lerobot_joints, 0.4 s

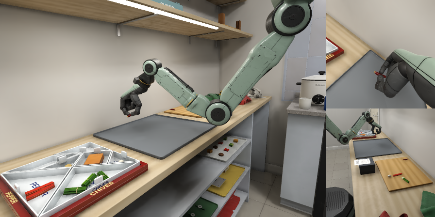R joints -25 29 103 -8 -96 16, 659 260 104, -1 6 -100, 99 11 -1, 0, tips 23 42 128, 25 67 131, 8 53 80, -13 50 70. Torso joints 578. Base. Camera -56 850 333, 64 -74 -21, -76 -64 -4
{"j1.pos": -24.7, "j2.pos": 28.7, "j3.pos": 103.0, "j4.pos": -8.1, "j5.pos": -95.7, "j6.pos": 16.3, "grip.pos": 0, "thumb_x.pos": 22.7, "thumb_y.pos": 42.1, "thumb_z.pos": 128.5, "index_x.pos": 24.6, "index_y.pos": 66.6, "index_z.pos": 131.1, "middle_x.pos": 8.5, "middle_y.pos": 52.9, "middle_z.pos": 79.6, "ring_x.pos": -13.3, "ring_y.pos": 50.3, "ring_z.pos": 70.4, "t1.pos": 578.0, "forward.pos": 0.0, "left.pos": 0.0, "turn_left.pos": 0.0}

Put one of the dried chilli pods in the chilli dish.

{"j1.pos": -35.9, "j2.pos": 34.6, "j3.pos": 92.2, "j4.pos": -12.0, "j5.pos": -91.7, "j6.pos": 19.6, "grip.pos": 0, "thumb_x.pos": 23.2, "thumb_y.pos": 45.3, "thumb_z.pos": 127.4, "index_x.pos": 24.8, "index_y.pos": 63.3, "index_z.pos": 128.9, "middle_x.pos": 8.4, "middle_y.pos": 53.0, "middle_z.pos": 79.5, "ring_x.pos": -13.3, "ring_y.pos": 50.3, "ring_z.pos": 71.0, "t1.pos": 578.1, "forward.pos": 0.0, "left.pos": 0.0, "turn_left.pos": 0.0}
